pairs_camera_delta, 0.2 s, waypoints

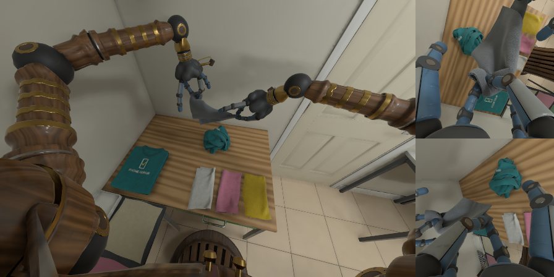R 161 -127 713, -53 19 83, 7 98 -18, 0, tips 0 -5 179, 115 0 177, -2 14 184, -116 0 177. L -63 -216 719, 17 68 71, 78 34 -52, 3, tips 0 13 179, 115 0 177, 7 -9 179, -116 0 177. Base. Head 11 49. Camera 1673, 0 -65 -76

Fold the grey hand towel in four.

R: position x=+2 y=-7 z=-9 rotation rx=-3.6 ry=+4.7 rz=-5.2 thumb thumb_x=+0 thumb_y=+12 thumb_z=-7 index index_x=+1 index_y=+0 index_z=+0 middle middle_x=+2 middle_y=-29 middle_z=-17 ring ring_x=+0 ring_y=+0 ring_z=+0 | L: position x=-5 y=+3 z=+0 rotation rx=+0.5 ry=+2.5 rz=+1.8 grip=-3 thumb thumb_x=+0 thumb_y=-14 thumb_z=-9 index index_x=+0 index_y=+0 index_z=+0 middle middle_x=-7 middle_y=+23 middle_z=-15 ring ring_x=+0 ring_y=+0 ring_z=+0 | base forward=+0 left=+0 turn_left=+0.0
